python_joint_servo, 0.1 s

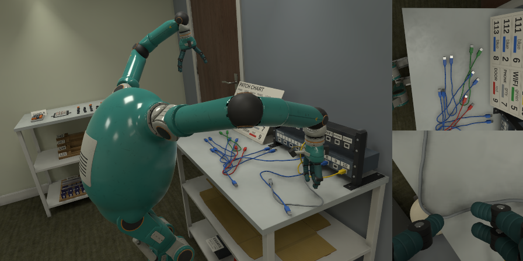R joints 48 109 -46 93 108 -68 -52, 409 -561 871, 3 1 -100, 59 81 3, 26, tips 0 -22 146, 12 21 147, -12 21 146. L joints 146 71 -80 92 -64 110 40, 457 206 1234, 17 5 -98, 95 -27 15, 126, tips 0 75 145, 12 -74 147, -12 -74 147. Torso joints 424. Base. Camera -347 -1053 1413, 49 80 -35, 82 -56 -11
right.servo_j([0.832, 1.895, -0.809, 1.624, 1.885, -1.185, -0.899])
right.gripper.move(0.026)
right.move_thumb(0.000, -0.022, 0.146)
right.move_index(0.012, 0.021, 0.147)
right.move_middle(-0.012, 0.021, 0.146)
left.servo_j([2.556, 1.245, -1.400, 1.600, -1.114, 1.927, 0.698])
left.gripper.move(0.126)
left.move_thumb(0.000, 0.075, 0.145)
left.move_index(0.012, -0.074, 0.147)
left.move_middle(-0.012, -0.074, 0.147)
torso.move(0.424)
base.move(0.000, 0.000, 0.000)

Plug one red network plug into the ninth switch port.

right.servo_j([0.859, 1.917, -0.779, 1.644, 1.897, -1.238, -0.929])
right.move_thumb(0.000, -0.022, 0.145)
right.move_middle(-0.012, 0.021, 0.147)
left.servo_j([2.556, 1.246, -1.400, 1.600, -1.114, 1.927, 0.698])
